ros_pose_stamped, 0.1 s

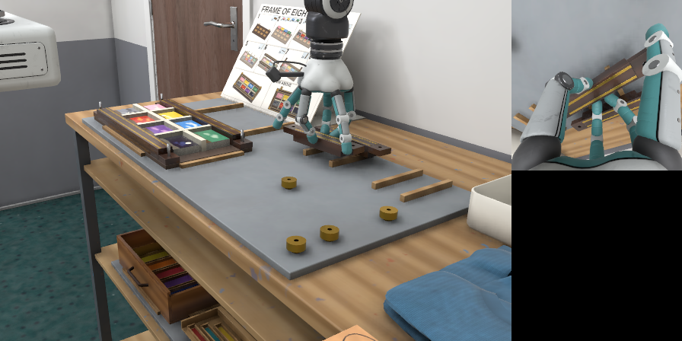R 649 -89 63, 0 0 -100, 100 7 0, 28, tips 0 -24 146, 99 -32 140, 12 17 146, -12 17 146, -93 -31 143. Base. Camera -13 -855 369, 51 78 -36, 83 -55 0
pose: {position: {x: 0.6490, y: -0.0895, z: 0.0626}, orientation: {x: -0.681, y: -0.733, z: 0.000, w: 0.001}}
gripper: {position: 0.0279}
thumb: {thumb_x: 0.0000, thumb_y: -0.0237, thumb_z: 0.1463}
index: {index_x: 0.0987, index_y: -0.0317, index_z: 0.1404}
middle: {middle_x: 0.0121, middle_y: 0.0174, middle_z: 0.1458}
ring: {ring_x: -0.0118, ring_y: 0.0174, ring_z: 0.1459}
little: {little_x: -0.0933, little_y: -0.0305, little_z: 0.1431}
base: {forward: 0.0000, left: 0.0000, turn_left: 0.000}

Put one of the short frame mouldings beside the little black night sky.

pose: {position: {x: 0.6149, y: -0.0662, z: 0.0918}, orientation: {x: -0.579, y: -0.815, z: 0.000, w: 0.001}}
gripper: {position: 0.0130}
thumb: {thumb_x: 0.0000, thumb_y: -0.0109, thumb_z: 0.1404}
index: {index_x: 0.0927, index_y: -0.0297, index_z: 0.1434}
middle: {middle_x: 0.0083, middle_y: 0.0088, middle_z: 0.1418}
ring: {ring_x: -0.0071, ring_y: 0.0077, ring_z: 0.1412}
little: {little_x: -0.0897, little_y: -0.0290, little_z: 0.1444}
